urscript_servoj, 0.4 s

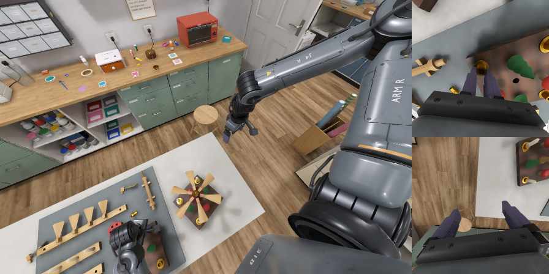R joints -31 128 9 126 -50 12 143, 371 -385 297, 0 0 -100, 0 100 0, 94. L joints -10 -2 -3 109 -15 -99 62, 369 194 66, 0 0 -100, -70 72 0, 20. Torso joints 585. Base. Camera 209 -47 862, 37 -35 -86, -69 -72 0
servoj([-0.5340, 2.2304, 0.1598, 2.1929, -0.8725, 0.2008, 2.5017]) # right
rq_move(0) # right
servoj([-0.1743, -0.0368, -0.0582, 1.8985, -0.2638, -1.7337, 1.0855]) # left
rq_move(201) # left
set_torso([0.585])
set_base([0.000, 0.000, 0.0000])

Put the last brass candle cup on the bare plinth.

servoj([-0.1744, -0.0282, -0.0632, 1.8723, -0.2612, -1.7060, 1.0899]) # left
rq_move(254) # left
set_base([0.000, 0.000, -0.0002])
